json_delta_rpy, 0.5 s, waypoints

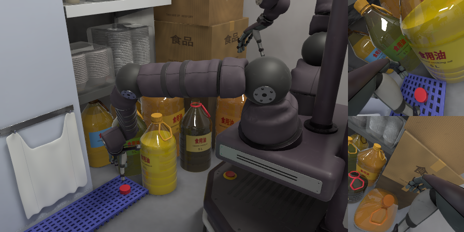R 449 -470 559, 0 0 -100, 99 -17 0, 114, tips 15 -24 137, 21 109 141, 4 109 141, -13 110 136, -28 111 118. L 679 170 131, 0 0 -100, -74 67 0, 83, tips 15 7 139, 23 -91 141, 6 -91 141, -9 -32 70, -22 -31 62. Camera -244 869 912, 60 -68 -42, -75 -66 -2

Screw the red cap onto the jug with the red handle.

{"right": {"position": {"x": 0.1, "y": -0.1, "z": -0.1}, "thumb": {"thumb_x": 0.0, "thumb_y": 0.1, "thumb_z": 0.0}}, "left": {"position": {"x": 2.8, "y": -1.1, "z": -73.6}, "grip": 0.56, "thumb": {"thumb_x": 0.2, "thumb_y": -9.5, "thumb_z": 0.1}, "index": {"index_x": 0.0, "index_y": 9.8, "index_z": 0.0}, "middle": {"middle_x": 0.0, "middle_y": 10.4, "middle_z": 0.0}, "ring": {"ring_x": 0.0, "ring_y": 0.0, "ring_z": 0.1}, "little": {"little_x": 0.0, "little_y": 0.1, "little_z": -0.6}}}
